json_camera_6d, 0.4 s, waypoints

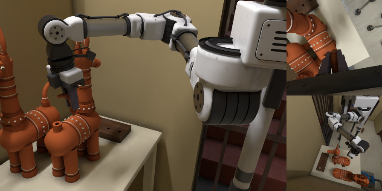R -210 26 730, 7 85 52, 74 31 -60, 16. Base. Camera 630, 5 -91 -42
{"arm": {"position": [-0.210, 0.026, 0.730], "rotation": [0.671, -0.421, 0.611, 0.739, 0.306, -0.601], "gripper": 0.016}, "base": [0.000, 0.000, 0.000]}

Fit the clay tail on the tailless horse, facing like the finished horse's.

{"arm": {"position": [-0.268, 0.046, 0.734], "rotation": [0.426, -0.495, 0.757, 0.905, 0.217, -0.367], "gripper": 0.009}, "base": [0.000, 0.000, 0.000]}
